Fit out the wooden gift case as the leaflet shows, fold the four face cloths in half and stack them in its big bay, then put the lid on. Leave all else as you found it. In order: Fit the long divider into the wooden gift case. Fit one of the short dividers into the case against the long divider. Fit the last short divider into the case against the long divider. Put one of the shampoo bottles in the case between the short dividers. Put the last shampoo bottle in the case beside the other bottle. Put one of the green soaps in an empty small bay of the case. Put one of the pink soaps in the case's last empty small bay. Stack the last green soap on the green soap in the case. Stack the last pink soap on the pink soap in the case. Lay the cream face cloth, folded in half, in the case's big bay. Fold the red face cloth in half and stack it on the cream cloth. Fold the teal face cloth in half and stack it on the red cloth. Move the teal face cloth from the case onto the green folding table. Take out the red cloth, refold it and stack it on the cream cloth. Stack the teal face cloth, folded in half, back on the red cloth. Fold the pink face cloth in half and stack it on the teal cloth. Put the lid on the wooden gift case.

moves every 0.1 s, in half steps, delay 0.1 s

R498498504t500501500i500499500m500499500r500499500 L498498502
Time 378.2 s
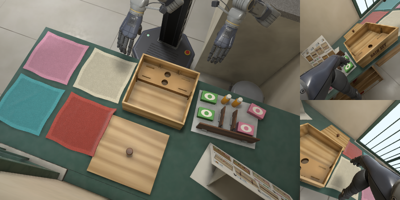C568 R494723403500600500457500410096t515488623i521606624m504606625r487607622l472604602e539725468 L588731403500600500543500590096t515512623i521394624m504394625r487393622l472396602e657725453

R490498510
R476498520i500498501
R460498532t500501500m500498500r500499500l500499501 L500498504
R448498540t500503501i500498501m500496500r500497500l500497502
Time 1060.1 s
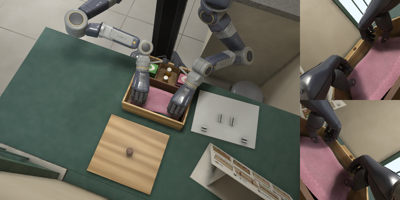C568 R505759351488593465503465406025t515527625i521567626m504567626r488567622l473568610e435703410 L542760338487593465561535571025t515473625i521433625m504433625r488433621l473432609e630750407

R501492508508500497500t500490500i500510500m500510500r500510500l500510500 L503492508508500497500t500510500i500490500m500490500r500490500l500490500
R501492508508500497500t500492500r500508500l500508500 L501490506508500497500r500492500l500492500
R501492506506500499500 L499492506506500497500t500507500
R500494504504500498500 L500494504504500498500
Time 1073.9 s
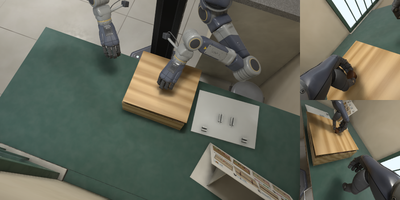C568 R472735401501600501534500406049t515515625i521579626m504579626r488579622l472581610e405704476 L530740365499600498562502578021t516470624i522434626m503433626r487440621l473438609e618721374

hold
hold
hold
L500496502
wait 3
L500500502t503467485i498523491
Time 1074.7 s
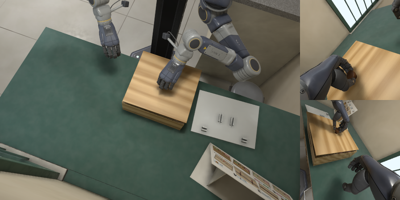C568 R472735401501600501534500406049t515515625i521579626m504579626r488579622l472581610e405704476 L530740365499600498562502578021t516470624i522434626m503433626r487440621l473438609e618721374

L498502502
L498504502
L498504502500502500500
L498502502
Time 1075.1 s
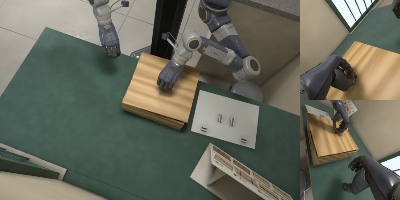C568 R472735401501600501534500406049t515515625i521579626m504579626r488579622l472581610e405704476 L529742365499600498562502578021t515470624i519434626m503433626r487440621l473438609e618722374

L500502502
hold
hold
Lt502467486
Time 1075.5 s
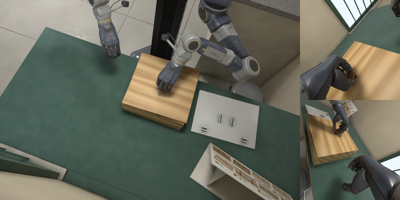C568 R472735401501600501534500406049t515515625i521579626m504579626r488579622l472581610e405704476 L529743365499600498563502578021t515470624i519434626m503433626r487440621l473438609e618723375

hold
hold
hold
hold
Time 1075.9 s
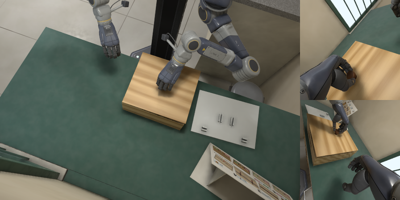C568 R472735401501600501534500406049t515515625i521579626m504579626r488579622l472581610e405704476 L529743365499600498563502578021t515470624i519434626m503433626r487440621l473438609e618723375

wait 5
Lt502467486m502515493
hold
hold
L500496502500502500500
L500498502
L500498502500502500500
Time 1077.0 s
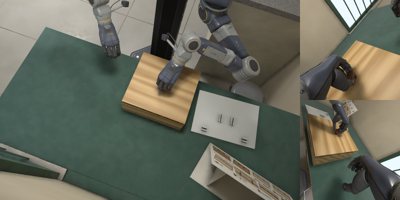C568 R472735401501600501534500406049t515515625i521579626m504579626r488579622l472581610e405704476 L529743365499600498564502577022t514470624i519434625m503433625r487440621l473438609e618723375

L500498502500502500500
L502498502
L502500502
hold
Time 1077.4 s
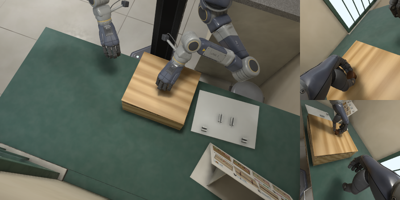C568 R472735401501600501534500406049t515515625i521579626m504579626r488579622l472581610e405704476 L529743365499600499564502577022t514470624i519434625m503433625r487440621l473438609e618723375

L500500502
hold
L502498502
L502498502
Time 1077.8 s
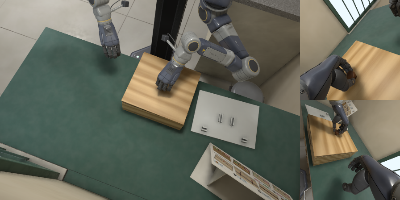C568 R472735401501600501534500406049t515515625i521579626m504579626r488579622l472581610e405704476 L529744365499600499564502577022t514470624i519434625m503433625r487440621l473438609e618724375

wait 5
L502498502500498500500
hold
hold
L500498502500498500500
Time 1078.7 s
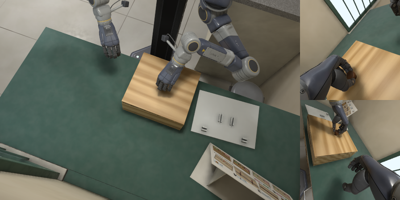C568 R472735401501600501534500406049t515515625i521579626m504579626r488579622l472581610e405704476 L529744365499600499564501577022t514470624i519434625m503433625r487440621l473438609e618724375

hold
L502498502
hold
hold
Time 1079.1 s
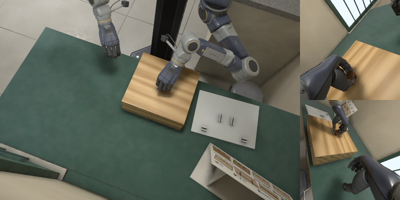C568 R472735401501600501534500406049t515515625i521579626m504579626r488579622l472581610e405704476 L529744365499600499563501578022t514471624i519434625m503433625r487440621l473438609e618724375

hold
hold
L500498502
L500500502
